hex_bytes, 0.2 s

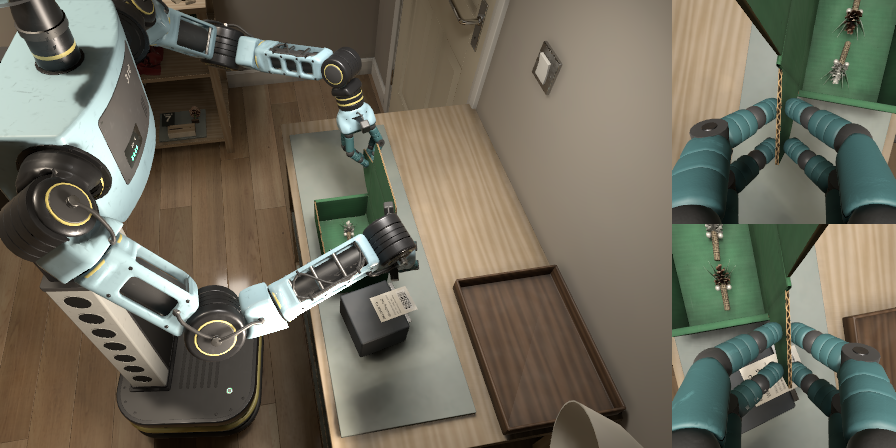R 134 898 549, 17 91 39, 98 -18 0, 1, tips 19 -8 131, 19 9 131, -19 10 131, -19 -8 131. L 85 897 829, 28 91 -31, -93 17 -33, 1, tips 19 8 132, 19 -9 132, -19 -11 131, -19 8 131. Base. Camera 1086, 1 82 58, 100 -2 0

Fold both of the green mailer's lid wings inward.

8057A97E97B57AD9C3FFF8007E880580080E8028008208068007FC80180B8547F083F7B865CFFF8007FA7EE8008237EC80081A7EC8007E17E7800800800
